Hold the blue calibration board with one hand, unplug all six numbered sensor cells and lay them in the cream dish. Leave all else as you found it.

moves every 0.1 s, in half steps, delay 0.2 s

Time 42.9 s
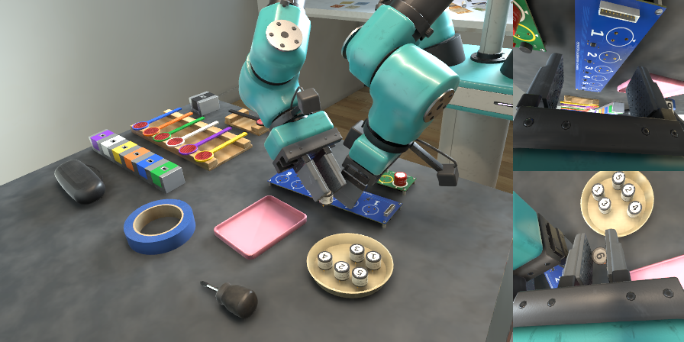C532 R518591371537565433412500452019 L530598392469591526436500423074

R517528460500500502500 L544452505
R509518477 L546464501
L540476501
L528488501
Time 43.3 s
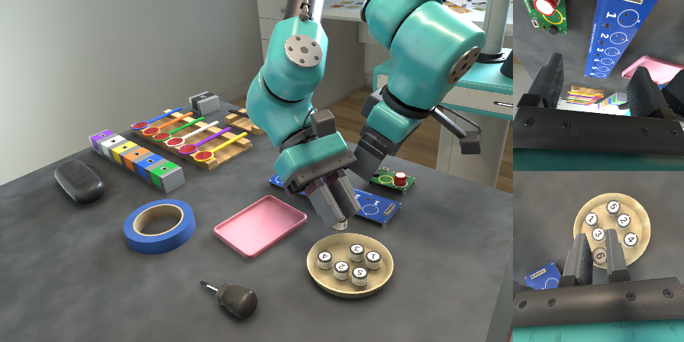C532 R521595361537564433413500451019 L539587392469591526436500423074

L514494502
hold
hold
R500510500
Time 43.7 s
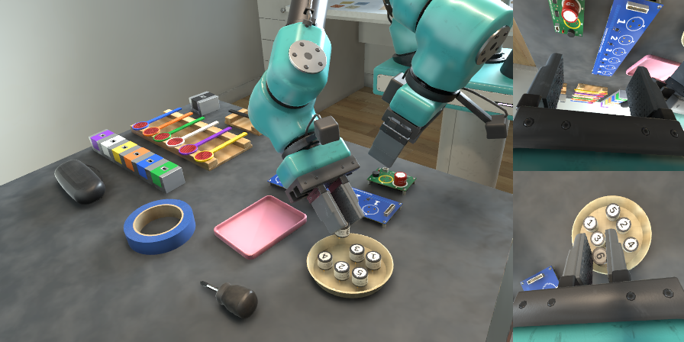C532 R521595360537564433413500451019 L544585392469591526436500423074

R500520500
R500524500
R500522500
R500520500
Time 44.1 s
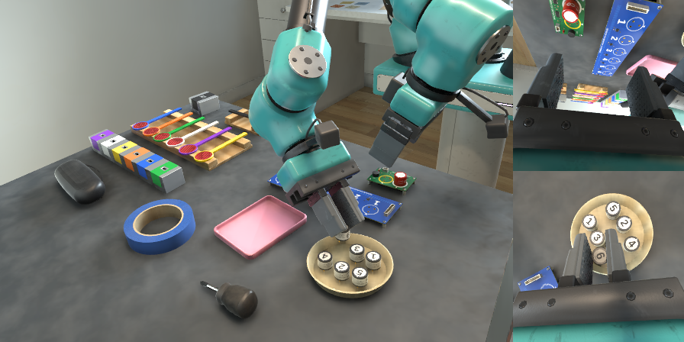C532 R521598360537564433413500451019 L544585392469591526436500424074

R500516500
R500512498
R500508498500500500510
R500504500500500500506
